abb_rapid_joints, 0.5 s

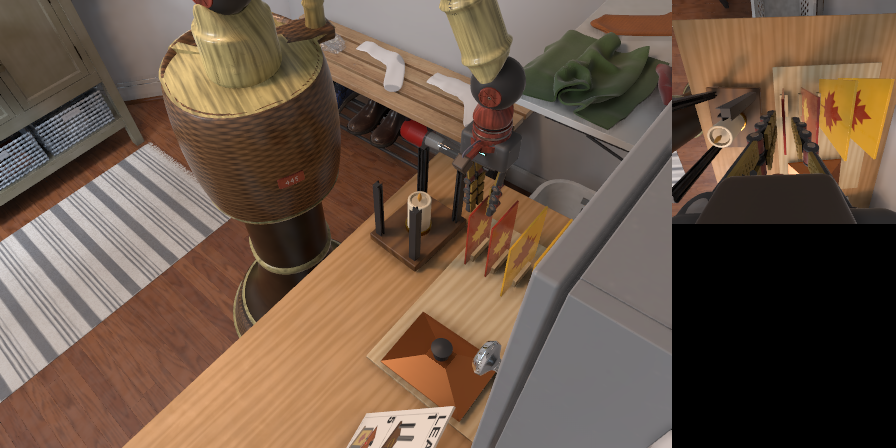R joints -35 21 44 90 -1 23 -75, 467 304 165, 4 2 -100, 93 36 4, 24. Torso joints 381. Camera 973 -172 956, -60 20 -78, 44 89 -10
MoveAbsJ [-35.0,20.9,43.7,89.8,-1.2,23.0,-74.7], vmax, fine, tool0;
g_MoveTo 24.1;
Set_torso [380.8];

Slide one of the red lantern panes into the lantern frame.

MoveAbsJ [-35.0,21.0,43.7,89.8,-1.3,23.0,-74.7], vmax, fine, tool0;
g_MoveTo 0.0;
